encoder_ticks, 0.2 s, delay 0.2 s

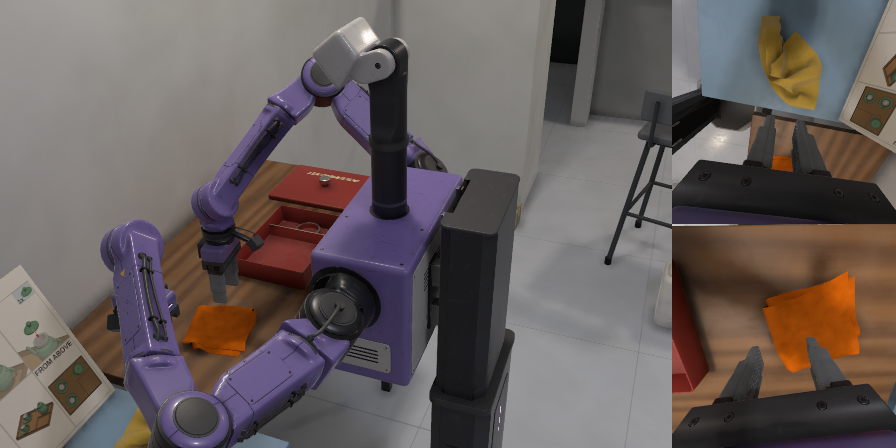R joints 132 13 48 108 -33 -62 74, 429 -24 855, -1 5 -100, -14 99 5, 56. L joints 118 82 85 130 -24 -132 9, 362 302 971, 0 0 -100, 100 1 0, 24. Torso joints 642. Base. Camera -323 1054 1803, 35 -77 -53, -92 -38 -5
3554,2194,2595,3272,1671,1341,2892,56,3388,2981,3013,3524,1774,545,2145,24,642,0,0,2048

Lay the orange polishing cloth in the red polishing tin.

3468,2164,2584,3237,1594,1383,2846,56,3388,2982,3013,3526,1773,545,2145,24,642,0,0,2048
